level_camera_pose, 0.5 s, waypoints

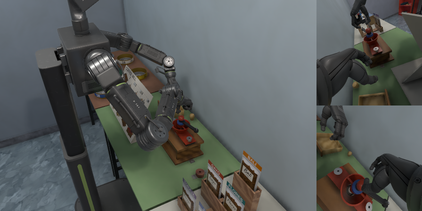R 87 820 1117, -4 100 9, 77 -2 64, 16, tips 14 19 91, 14 60 92, 6 36 62, -9 34 55, -18 33 50. L 22 865 1322, -28 94 -19, -54 0 84, 38, tips 13 -14 104, 20 -64 105, 5 -65 105, -8 -34 55, -18 -33 50. Base. Camera 1058, -3 57 82, 100 5 0
R522705529496600509577498564016t500500500i500500500m500500500r500500500l500500500 L505716581472594481446500584038t500500500i500500500m500500500r500500500l500500500 B500500500

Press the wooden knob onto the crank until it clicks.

R522705530496600508577498564016m500500499r500500499 L505716581472594481446501584038m500499500 B500588499
